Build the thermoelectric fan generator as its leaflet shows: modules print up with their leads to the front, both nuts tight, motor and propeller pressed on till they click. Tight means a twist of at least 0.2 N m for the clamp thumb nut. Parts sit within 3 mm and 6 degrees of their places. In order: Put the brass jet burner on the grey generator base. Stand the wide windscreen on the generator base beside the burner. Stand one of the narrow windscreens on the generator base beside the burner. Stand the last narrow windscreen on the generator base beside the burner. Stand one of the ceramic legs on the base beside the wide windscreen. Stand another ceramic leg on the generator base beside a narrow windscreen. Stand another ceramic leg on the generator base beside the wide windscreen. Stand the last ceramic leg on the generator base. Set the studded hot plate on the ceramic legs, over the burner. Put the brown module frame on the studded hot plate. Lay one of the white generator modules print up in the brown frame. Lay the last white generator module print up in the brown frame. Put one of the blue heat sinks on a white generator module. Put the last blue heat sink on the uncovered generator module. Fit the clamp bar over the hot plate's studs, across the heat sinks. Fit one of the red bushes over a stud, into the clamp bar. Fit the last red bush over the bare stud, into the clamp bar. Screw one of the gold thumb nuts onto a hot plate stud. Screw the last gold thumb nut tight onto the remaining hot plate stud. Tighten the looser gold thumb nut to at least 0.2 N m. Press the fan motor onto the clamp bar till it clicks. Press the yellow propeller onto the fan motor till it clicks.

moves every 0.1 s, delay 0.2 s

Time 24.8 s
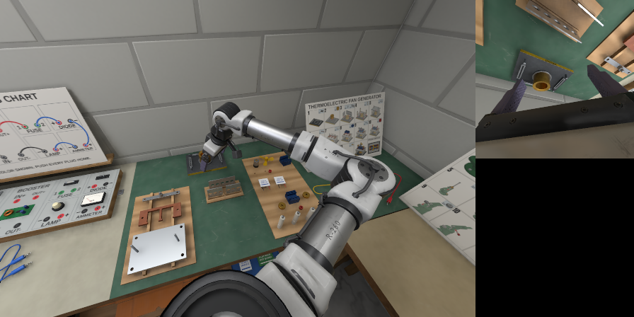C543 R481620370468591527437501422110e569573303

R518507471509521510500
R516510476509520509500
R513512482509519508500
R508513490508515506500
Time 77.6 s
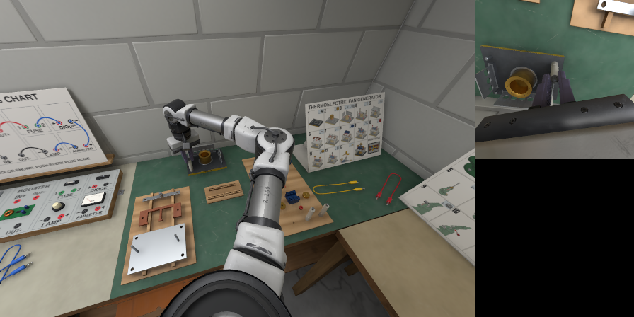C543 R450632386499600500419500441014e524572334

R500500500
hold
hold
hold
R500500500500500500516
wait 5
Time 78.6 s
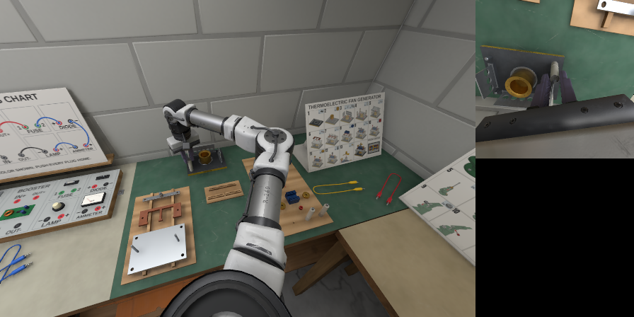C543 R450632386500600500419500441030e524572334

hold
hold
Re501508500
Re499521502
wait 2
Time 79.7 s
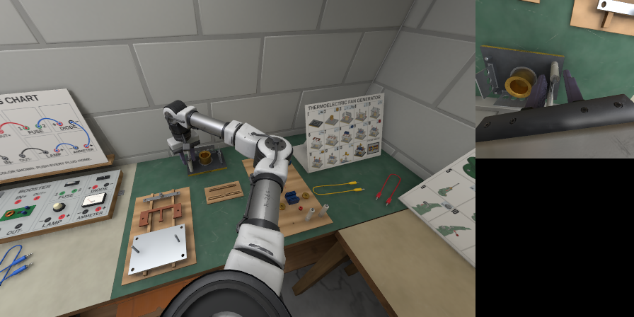C543 R450633386500600500419500441030e524578334

R500485500
R502482499501500500500
R510478495501500501500
R520477490502500501500
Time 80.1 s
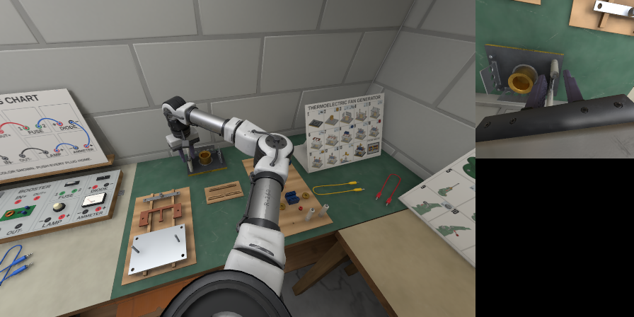C543 R451627386499600501419500441030e524575334

R532480484503500502500
R541486479504500503500
R547491476504500504500
R549495475504500504500
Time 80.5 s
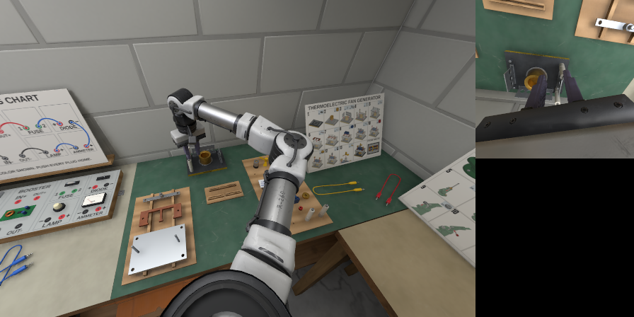C543 R465619378496600506419500441030e539572328

R549498474504500503500
R549500474504500503500
R550500474505500504500
R550500474505500504500
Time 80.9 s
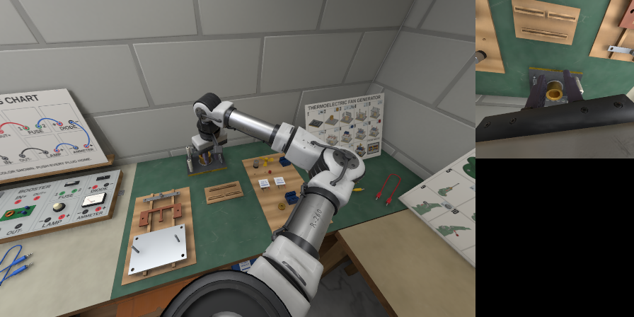C543 R482618369492599512419500441030e561573313

R549500474504500504500e529570458
R549500475504500503500e510607466
R551502475504501504500
R551501474504501503500
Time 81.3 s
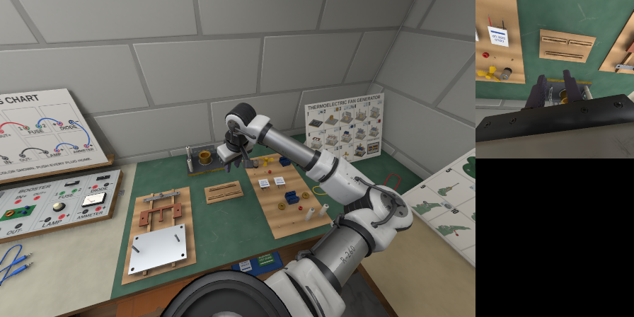C543 R502617358486597519419500441030e573597295

R549499473505500503500
R549500474505500503500
R549500476504500503500
R549500475504500503500
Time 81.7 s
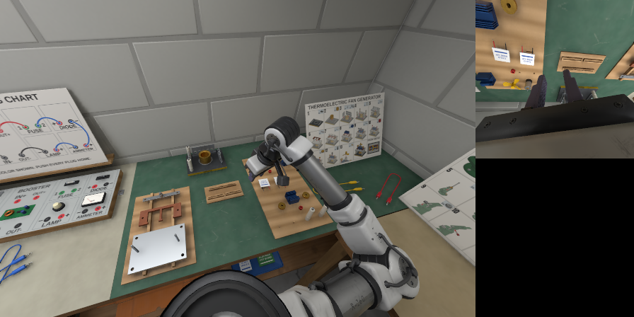C543 R525617346480594528419500442030e580609272

R549499474505500504500
R549500474505500504500e494522451
R549502475504500504500
R548504476504500503500
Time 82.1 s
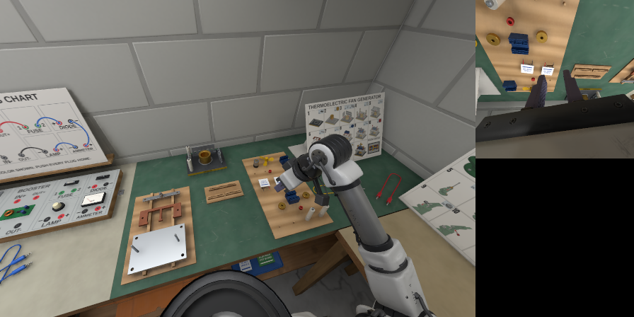C543 R545616335475590535419500442030e580617249

R543507478505500503500
R537510481505500503500
R528512486504500503500
R520513490504500503500e484522491
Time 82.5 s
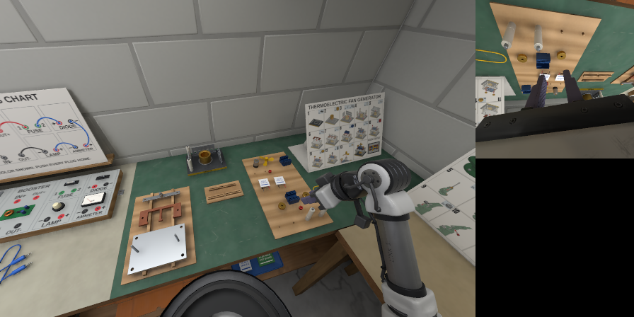C543 R561619327471587540419500442030e575625234

R512514494503500502500e483525500
R506513497502500502500e485521503
R502510499e491512502
R501507500
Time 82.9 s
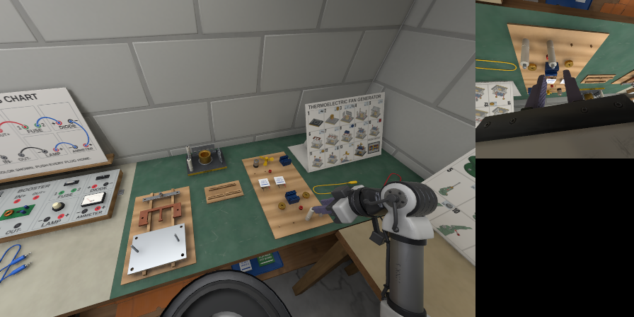C543 R567624324468584544419500441030e569634232

R500504500
hold
hold
hold
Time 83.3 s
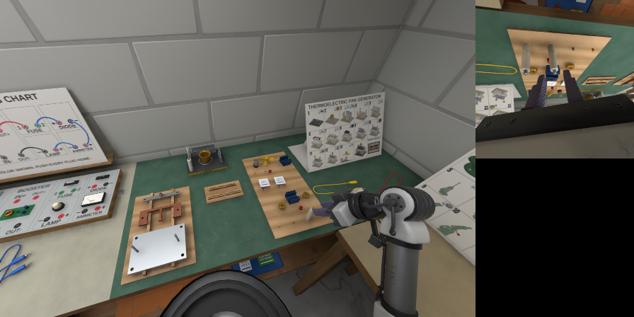C543 R567626324468584544419500441030e567636232

R499505503
R497509505
R496512506
R495512506
R496511506
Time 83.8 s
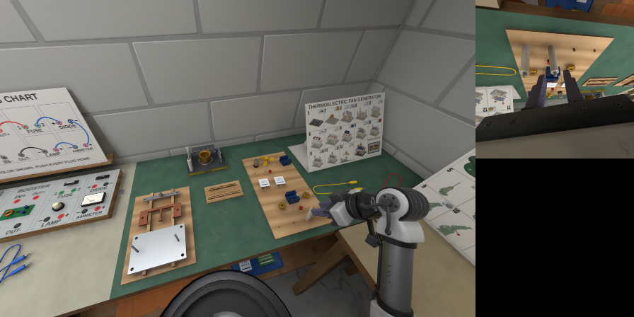C543 R566630326468584544419500441030e566637233

R496509505
R497507504
R498505503
hold
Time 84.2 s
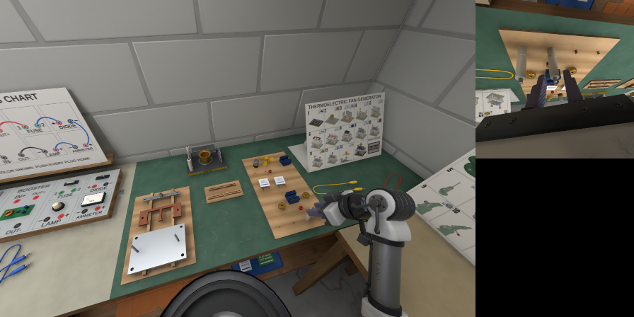C543 R564633328468584544419500441030e564640234

hold
hold
R500500500500500500478
hold
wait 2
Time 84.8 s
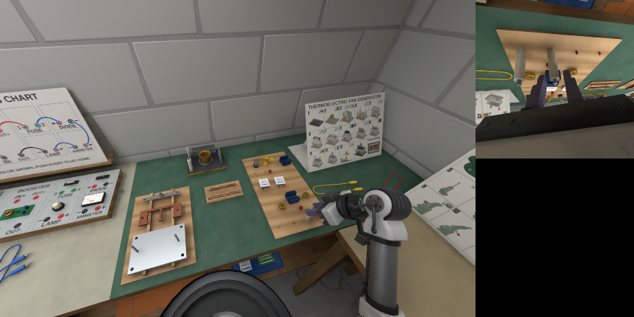C543 R564634328468584544419500441022e564640234

hold
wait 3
R500496500
R500490500e509489496
R499484500e515480493
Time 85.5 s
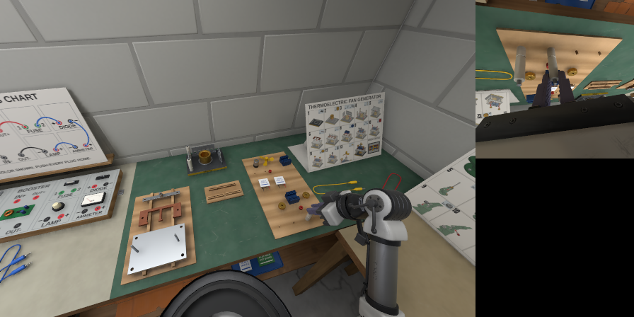C543 R564634328468584544419500441014e564640234

R498480502e517478495
R491475508e521472500
R483472517e527461503
R474474526e527459513
